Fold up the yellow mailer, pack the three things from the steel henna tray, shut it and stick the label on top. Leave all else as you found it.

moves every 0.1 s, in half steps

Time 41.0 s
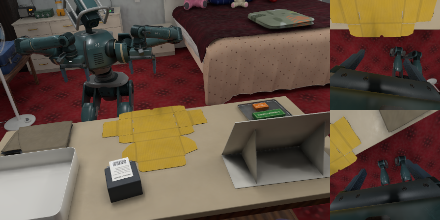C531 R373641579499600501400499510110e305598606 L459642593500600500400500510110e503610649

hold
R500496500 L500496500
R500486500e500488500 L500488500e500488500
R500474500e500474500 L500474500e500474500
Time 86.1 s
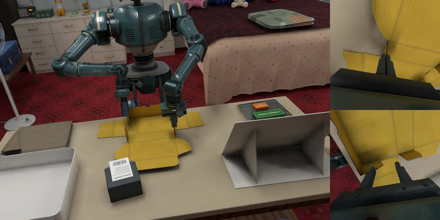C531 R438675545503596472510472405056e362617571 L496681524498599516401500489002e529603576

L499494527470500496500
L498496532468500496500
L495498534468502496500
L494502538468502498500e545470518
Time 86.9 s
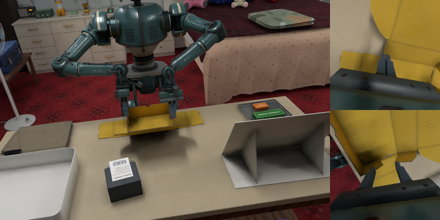C531 R438675545504596472510472405055e362617571 L496678536506591458401501487002e552591584

L490536545474506497500
L491546543476504498500
R499520498500500500500 L491554541478504496500
R495524497510500502500 L493558535484504498500
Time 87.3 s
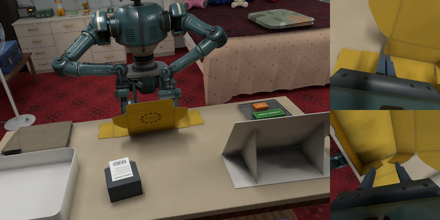C531 R438675545504596473510473404055e362617571 L495680542509575435401501487002e554599585

R493526494522500504500 L495562528492504500500
R491528496528500505500 L495562519
R493530496530500506500e515498491 L496556507510506501500
R493530496526500505500 L501542504
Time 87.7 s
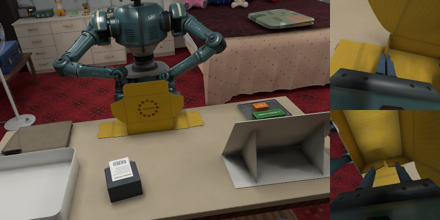C531 R438677544502600494511494401056e365616569 L494685546508571430401500489002e553606586

R494528499517498504500 L504530501510500501511
R494526499509498504500 L503520495
L505504489e503480497
R495526497502500500500 L502462500512502501500e511456499
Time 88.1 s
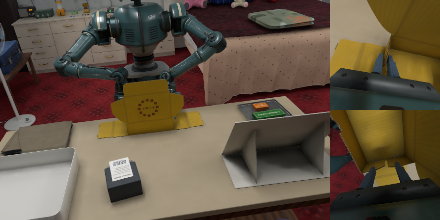C531 R438677545500600499511499401054e367616568 L494685545508574433401500489014e553605586

L504424509516500502500e526430505
L530426514526500503500
L558446515534500505500
L583472515536500505500
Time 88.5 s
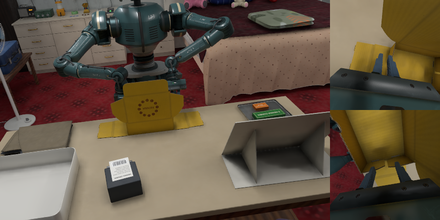C531 R438677545501600498511498401055e366616568 L503670549505586449401500489014e562589591

L595496514536500503486
L598514513536500503500
L594526514536500505500e544498555
L581550513536500505500e526518534
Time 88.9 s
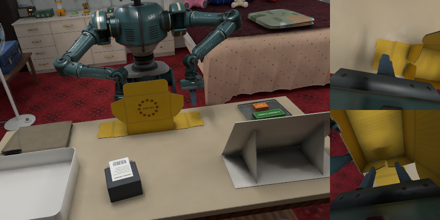C531 R438677545501600498511498401055e367615568 L524673553502597474401499489000e575584605

L569572512536500503500
L557584512536500503500
L548584512532500502500
L530562506520500501500
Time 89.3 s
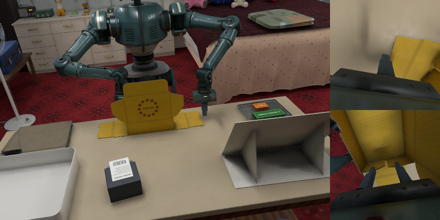C531 R438677545501600498511498401055e367615568 L536691556500600499401500489000e575592604

L510536501
L500522498
L499516496
L499510496
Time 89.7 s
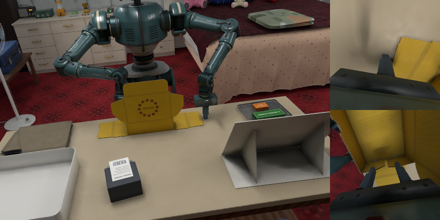C531 R438677545501600498511498401055e367615568 L536694556500600500401500489000e574595603

hold
hold
L490502499
L483498504500498500500
L481500501e501508502
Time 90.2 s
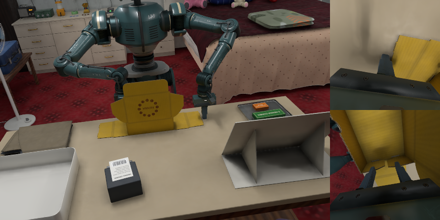C531 R438677545501600498511498401054e367615568 L534694557500600500401500488000e573595602

L484506498e497514497
L489508495e497510497
L489502493
L491494496
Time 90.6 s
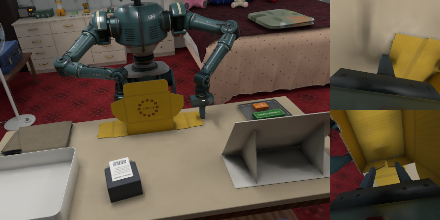C531 R438677545501600498511498401054e367616568 L532694557501600500401501488000e573597602

L489484495
L487474495
L485470494
L481468493
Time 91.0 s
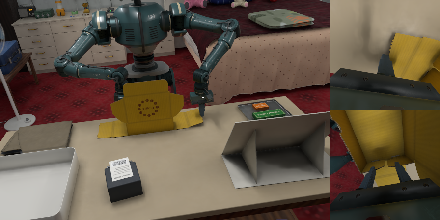C531 R438677544500600498511498401054e367615568 L531689557501600500401501488000e574594603

L477466494
L471468493
L475478494499500504500
L495502495499500512500
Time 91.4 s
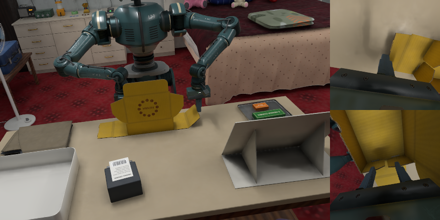C531 R438677544501600498511498401054e367615568 L528683556501600500401501488000e574592602

L519530499499500520500
L533554500496500524500e522528535
L531562500496500524500e517528529
L511542499498500522500
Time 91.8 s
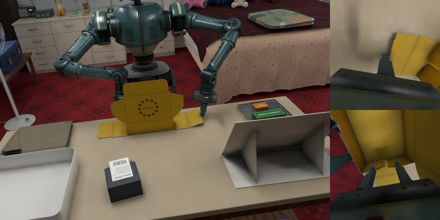C531 R438677544501600498511498401054e367616568 L533692557484599498402484488000e578597609

L486510497496500517500
L481480493485500509500
L483460494476500498500
L477446494471500491500
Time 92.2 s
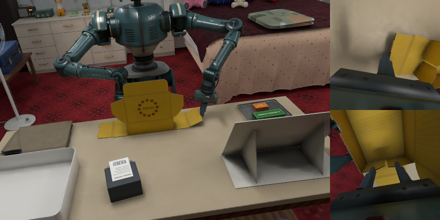C531 R438677544500600498511498401054e367616568 L530689556478597487403477491000e581597614

L470438496470498486500
L468448496477496486500
L470462494483496487500
L471468493485498488500
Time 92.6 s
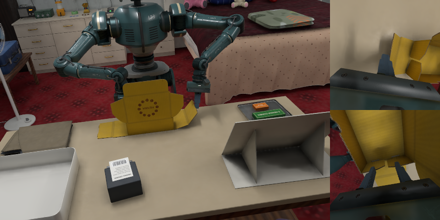C531 R438677544500600498512498401054e367616568 L524677556488594469401485492000e582593616

L469468494485498486515
L458460493492494482500e473486452
L449454491501492482530e460476432
L439462488501498494500e464482445
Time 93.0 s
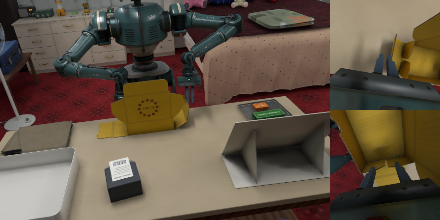C531 R438677544500600498512498401054e367616568 L516668555501593462401497489015e577590607

L435476487499506512530e479496470
L433494487498510522500e487508484
L434510485499512529526e490516489
L436528484498512531500
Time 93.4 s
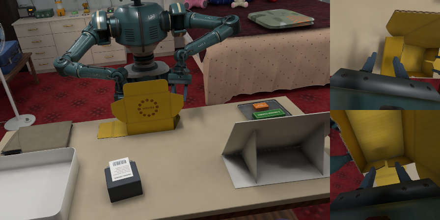C531 R438677544501600498512498401054e367616568 L501665552486591461402482495051e574591602

L446540486497512528519
L470544490496512524500
L489542495496510522500
L495534497500506516497
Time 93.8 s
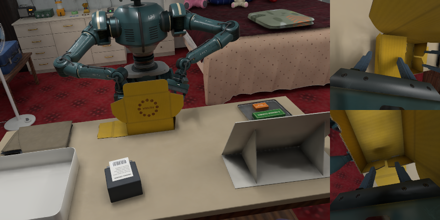C531 R438677544501600498512498401054e367616568 L493672551465585460407463504071e574598604

L491526496500504508489
L485516494
L483508494498500500495
L487506495496500499500
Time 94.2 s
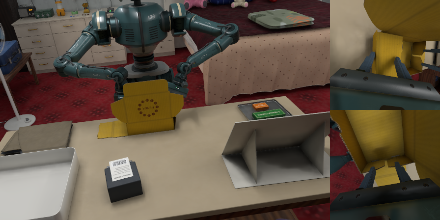C531 R438677544501600498512498401054e367616568 L490675550461583460409460506055e573601603

L491510496495498495493
L498520491496494483500
L505528487496490474500
L506526483496488476500
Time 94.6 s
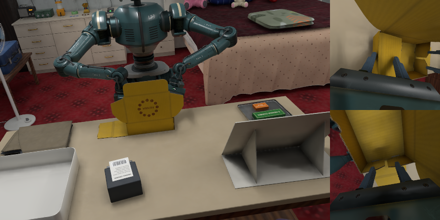C531 R438677544501600498512498401055e367616568 L489677550469584456406467505048e570604600

R496524499 L504522483495488480500
R496518499 L504520485497490481500e472510474
R498512500 L503520486497490481497e468506471
R500506500 L504524485493488478500
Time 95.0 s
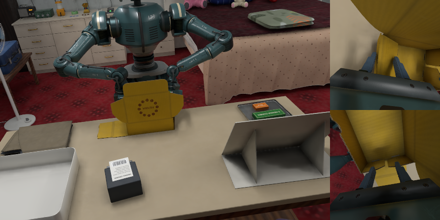C531 R438677544500600499511499401055e367616568 L490682547487586451401483497048e563607594

R501500502 L506530483492486473491
L507524489496488476500
L507512496498492485490
L512506501500494492486
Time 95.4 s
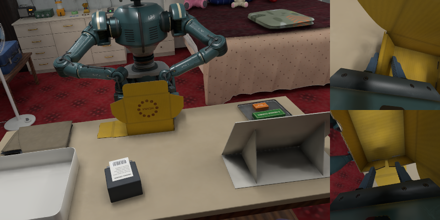C531 R438677545500600499511499401056e367615568 L491686544505585447401499489031e556610589

L512502501500498498490
L515502500500500500490
L517502498500500498490
L515502498503498497490
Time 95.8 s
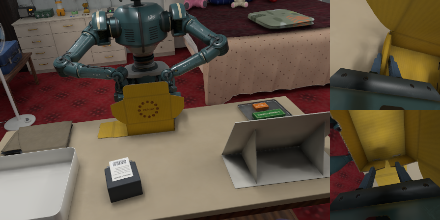C531 R438677545500600500511499401056e367615568 L493686544504584447401498489020e558610591

L509500498503498495490
L504502499501498494491
L502502500501498496492
R500504500 L500502500501498496494
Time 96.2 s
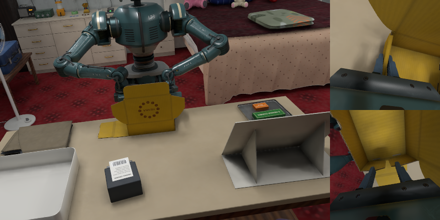C531 R438677545500600500511500401056e367615568 L494685544504585447401498488011e559610591

L500502500501498496494
L500502500501500496495
hold
hold
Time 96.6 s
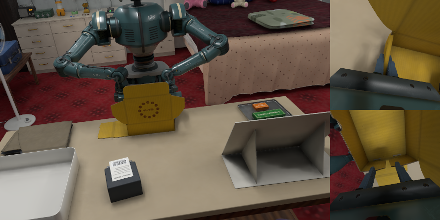C531 R438677545500600500511500401055e367615568 L495685544506585447401500489008e558610591

L499506498
L499524498502498500508
L498546500
L500554500
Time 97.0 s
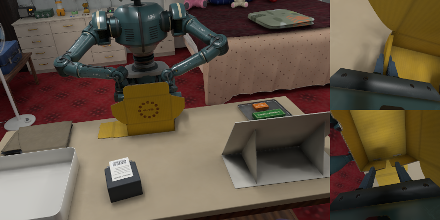C531 R438676545500600500511500401055e367615568 L494687544506585447401500488010e558611591

L500546498502498500508
L502534499502498499500
L502526500
L502530499
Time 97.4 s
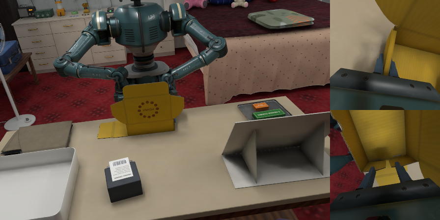C531 R438677545500600500511500401055e367615568 L494691544506585448401500489010e557613591

L502532499
L502534499
L502536499
hold
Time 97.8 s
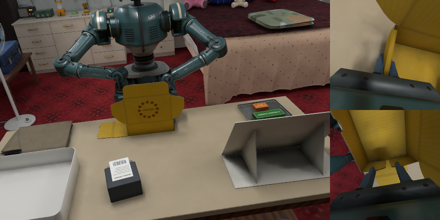C531 R438677545500600500511500401055e367615568 L494691545506586449401500489010e556613591

hold
hold
R497486497500506500500 L503528497494498499490
R492468498500514500460 L503524497
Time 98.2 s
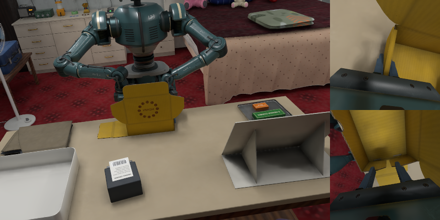C531 R438676545500600500511500401056e366615568 L494692545506586450401500489009e557613591

R481466495500524500460 L503522497
R469478492502532500460
R463490491500534500460
R461500492500536500466
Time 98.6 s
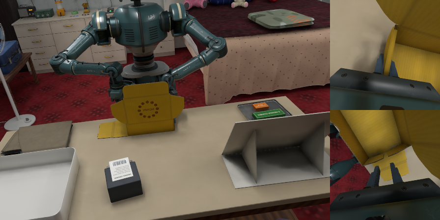C531 R432670544500600500487500401025e361613570 L494692545506586450401500489009e557613591

R459506492500536500500
R459506492500534500500
R459506490502534500500
R459508490502536500500
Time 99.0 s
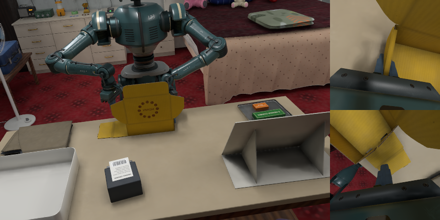C531 R422671543500600500461500408000e354613575 L494692545506586450401500489009e557613591

R459508491500536500500
R459508491500534500500
R459508490500534500500
R459512491500536500500e477490519
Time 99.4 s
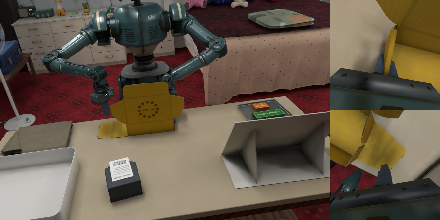C531 R413672541501600500438500422000e349612580 L494692545506586450401500489009e557613591

R461516492500536502500
R465520491500536500500
R469528494502534500500
R470532494500534500500
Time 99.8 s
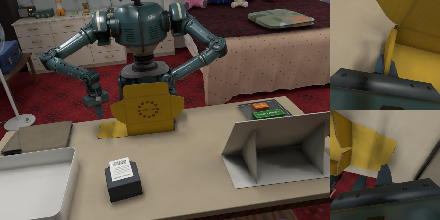C531 R405677540500600500419500442000e345612583 L494692545506586450401500489009e557613591

R475534494500534500500
R475536494500536500500
R477536494500536500500
R476536496500534500500
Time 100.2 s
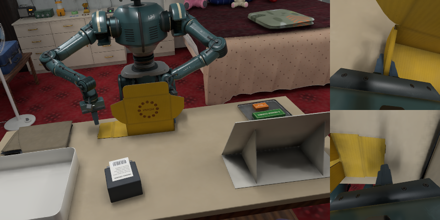C531 R399684539501600500406501466000e343614586 L494692545506586450401500489009e557613591

R476536496500534502500
R479536495500534502500
R486532497500520500500
R497526497
